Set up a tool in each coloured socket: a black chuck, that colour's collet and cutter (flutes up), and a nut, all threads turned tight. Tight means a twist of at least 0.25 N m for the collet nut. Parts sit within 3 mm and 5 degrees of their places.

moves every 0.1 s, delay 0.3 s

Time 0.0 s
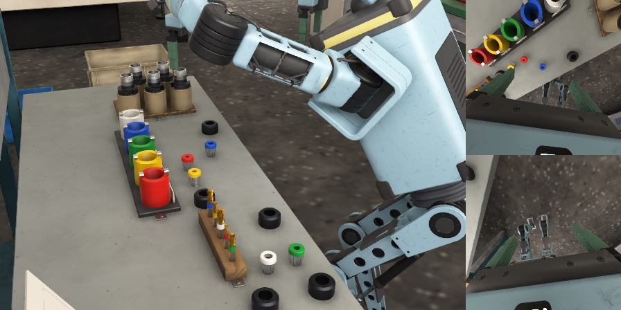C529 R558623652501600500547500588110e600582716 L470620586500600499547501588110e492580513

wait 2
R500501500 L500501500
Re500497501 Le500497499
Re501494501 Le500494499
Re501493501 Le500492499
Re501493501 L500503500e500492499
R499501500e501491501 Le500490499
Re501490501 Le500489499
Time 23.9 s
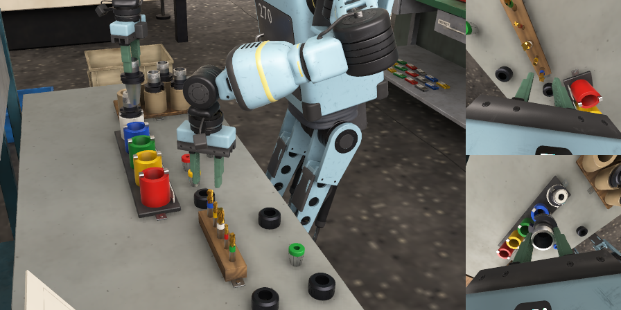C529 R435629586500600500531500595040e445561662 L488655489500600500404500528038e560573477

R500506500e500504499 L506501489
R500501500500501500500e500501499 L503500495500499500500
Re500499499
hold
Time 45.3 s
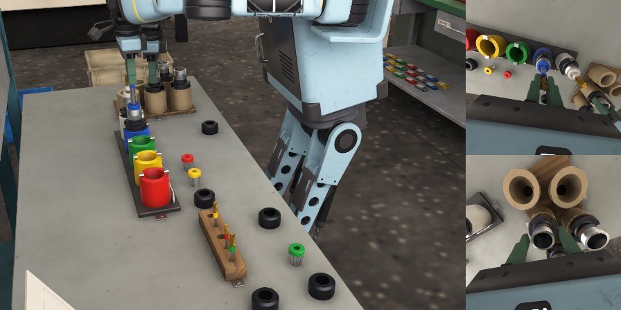C529 R439658655500600500496500600044e456576725 L434634586500600500469500595013e487566531

hold
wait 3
L500506500
L500513500
R500497500 L500516500
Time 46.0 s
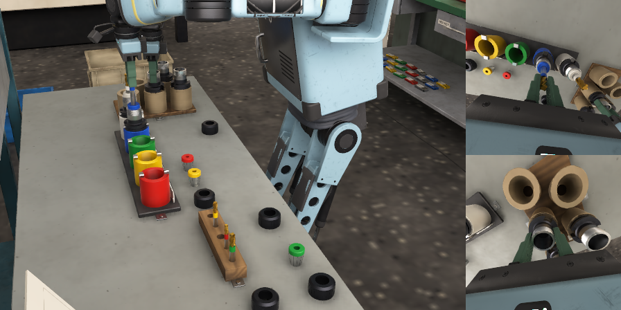C529 R439658655500600500496500600040e456576725 L434635586500600500469500595013e487567531

R500492500 L500514500
R500484500 L500512500
R500476499 L501509500500500500523
R500470499
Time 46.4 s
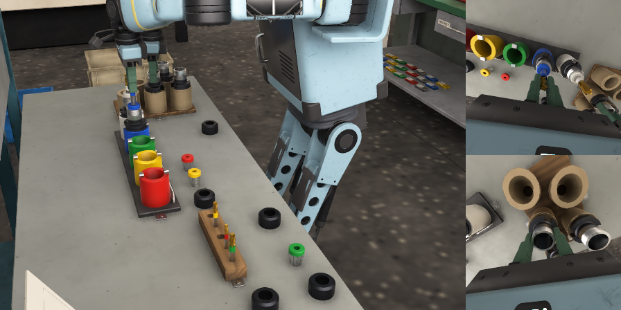C529 R439658655500600500496500600040e456576726 L433641586500600500469500595013e487570531

R501463499
R501464499e503484504 L500501500
R501470498500499501500e502486501 L500500500
R505479492500496500500e498490496 L500493500
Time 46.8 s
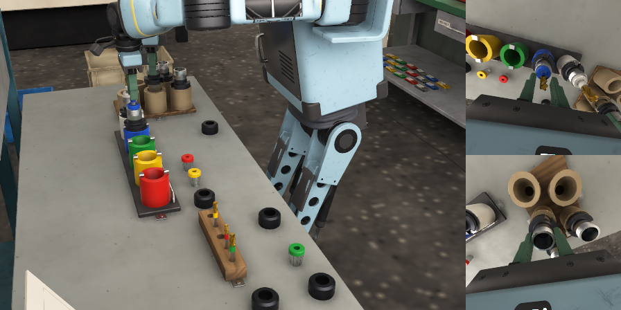C529 R439649655500600500496500600040e457572727 L434644586500600500469500595036e487571531

R508483485500494500500e494492490 L500484500
R513489477500493500500e489494483 L502476498
R516491471500492501500e487494478 L505469495500499500518
R519494469500491500500e486495473 L513475485500498500500
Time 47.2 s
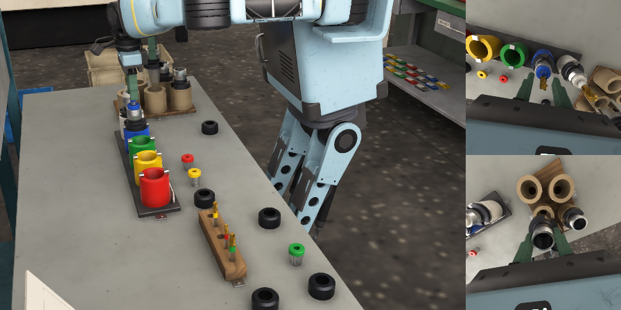C529 R440638652500600500492500600040e456567726 L433641586500600500469500595036e487570531

R519495468500491500500e487496471 L522486473500497500500e517485469
R519497468500491500500e487497469 L530499464500496500500e522491460
R518497468500491500500e488497468 L533505459500496500500e527496457
R517498467500491500500e489498466 L535512458500496499500e529502458
